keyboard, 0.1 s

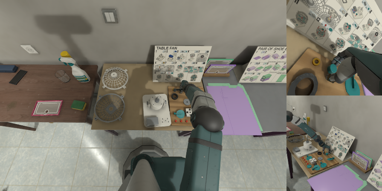R 314 850 453, 1 100 -1, 27 0 96, 39, tips 15 20 125, 21 73 126, 4 74 125. Base. Head 90 65. Camera 884, 0 91 42, 100 0 0

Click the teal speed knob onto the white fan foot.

> x9 thumb 0 2 0 index 1 -3 0 middle 0 -2 0
